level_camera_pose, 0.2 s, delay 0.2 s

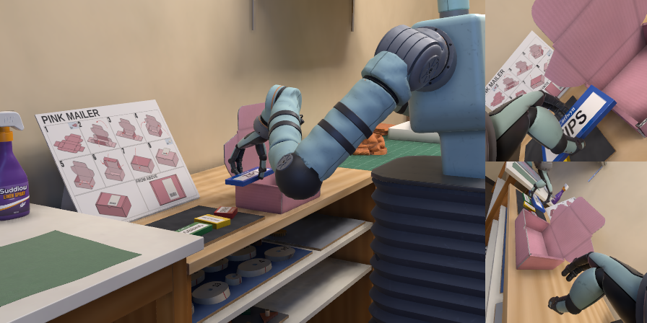R 251 312 1840, -18 98 -2, -98 -18 -12, 40, tips 13 13 105, 18 66 105, 4 66 105. L 16 323 1540, 0 100 0, 85 0 -53, 44, tips 13 -10 105, 17 -67 105, 3 -67 105. Base. Camera 1196, 0 19 98, 100 0 0
R563578710482598498402482488040t500500500i500500500m500500500 L504581635500600500585500447044t500500500i500500500m500500500 B500500500

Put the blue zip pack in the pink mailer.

Ri500501501 L518581658500600500584500446030t501483497i500510498m500507498
